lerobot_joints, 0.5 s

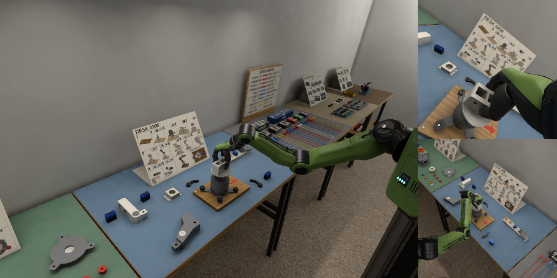R joints 40 30 80 -94 39, 610 -449 174, 0 0 -100, 60 -80 -1, 33, tips 14 22 124, 23 70 125, 6 70 125, -11 43 56. Torso joints 712. Base. Camera 858 523 826, -16 -87 -46, -99 15 6
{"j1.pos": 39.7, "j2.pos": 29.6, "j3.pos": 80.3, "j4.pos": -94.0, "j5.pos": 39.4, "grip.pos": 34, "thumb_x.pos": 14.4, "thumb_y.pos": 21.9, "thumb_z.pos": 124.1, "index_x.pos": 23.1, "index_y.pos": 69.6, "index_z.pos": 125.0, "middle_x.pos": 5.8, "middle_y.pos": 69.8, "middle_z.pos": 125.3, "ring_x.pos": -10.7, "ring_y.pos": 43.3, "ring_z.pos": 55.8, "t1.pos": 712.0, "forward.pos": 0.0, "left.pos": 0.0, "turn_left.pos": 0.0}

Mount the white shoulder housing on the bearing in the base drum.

{"j1.pos": 38.4, "j2.pos": 29.3, "j3.pos": 79.8, "j4.pos": -92.1, "j5.pos": 40.2, "grip.pos": 19, "thumb_x.pos": 16.8, "thumb_y.pos": 54.9, "thumb_z.pos": 112.2, "index_x.pos": 21.6, "index_y.pos": 52.3, "index_z.pos": 120.1, "middle_x.pos": 5.3, "middle_y.pos": 51.9, "middle_z.pos": 118.3, "ring_x.pos": -10.7, "ring_y.pos": 43.4, "ring_z.pos": 55.8, "t1.pos": 712.0, "forward.pos": -0.2, "left.pos": 0.0, "turn_left.pos": 0.0}
